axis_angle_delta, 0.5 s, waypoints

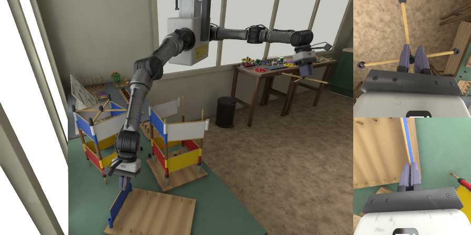R 170 -918 94, 3 -36 -93, -96 -27 7, 2. L 706 -143 391, 37 -29 -88, -62 -79 1, 14. Camera 598 -1286 676, -42 77 -48, 88 48 -1

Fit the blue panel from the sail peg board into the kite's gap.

right position: 2.1 -1.2 19.3; rotation: 0.64 0.28 0.72 0.1; gripper: 0.0
left position: 0.0 0.0 0.0; gripper: 0.0
